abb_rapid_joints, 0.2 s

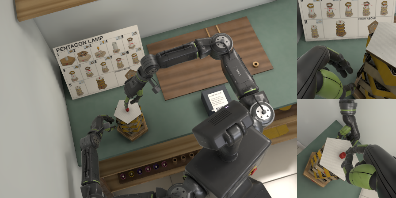R joints 104 24 -95 88 103 -61 -4, 503 1 237, -3 -11 -99, 40 91 -11, 0, tips 33 79 94, 29 110 121, 5 40 64, -10 38 59, -22 38 55. L joints 77 50 -90 86 107 -34 16, 559 141 101, -18 -55 -82, -95 30 1, 17, tips 15 -31 124, 23 -63 125, 6 -63 125, -10 -40 66, -21 -39 59. Torso joints 386. Base. Camera -182 429 1740, 38 -27 -88, -71 -70 -9
T_ROB_R: MoveAbsJ [103.7,24.5,-94.8,88.1,103.4,-60.6,-3.5], vmax, fine, tool0;
T_ROB_R: g_MoveTo 0.0;
T_ROB_R: Set_thumb [33.2,78.5,94.0];
T_ROB_R: Set_index [28.6,110.1,121.4];
T_ROB_R: Set_middle [5.2,39.9,64.2];
T_ROB_R: Set_ring [-10.0,37.8,58.6];
T_ROB_R: Set_little [-22.1,37.8,54.7];
T_ROB_L: MoveAbsJ [76.6,49.5,-90.4,85.9,107.1,-33.7,16.4], vmax, fine, tool0;
T_ROB_L: g_MoveTo 17.3;
T_ROB_L: Set_thumb [15.5,-30.6,124.4];
T_ROB_L: Set_index [23.3,-63.1,125.4];
T_ROB_L: Set_middle [6.5,-62.6,125.0];
T_ROB_L: Set_ring [-9.7,-39.8,66.1];
T_ROB_L: Set_little [-20.9,-39.1,59.4];
Set_torso [386.5];
Set_base [0.0,0.0,0.0];

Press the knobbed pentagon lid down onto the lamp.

T_ROB_R: MoveAbsJ [103.5,24.5,-94.7,87.9,103.5,-60.7,-3.8], vmax, fine, tool0;
T_ROB_R: Set_index [28.3,110.3,121.8];
T_ROB_R: Set_middle [5.1,39.9,64.1];
T_ROB_R: Set_ring [-10.2,37.2,59.0];
T_ROB_R: Set_little [-21.2,37.8,54.3];
T_ROB_L: MoveAbsJ [76.6,49.6,-90.4,86.0,107.0,-33.7,16.5], vmax, fine, tool0;
T_ROB_L: g_MoveTo 17.5;
T_ROB_L: Set_thumb [15.5,-30.7,124.4];
T_ROB_L: Set_middle [6.5,-63.1,125.1];
T_ROB_L: Set_ring [-9.8,-39.7,66.0];
T_ROB_L: Set_little [-20.6,-39.2,59.5];
Set_base [0.0,0.1,0.0];
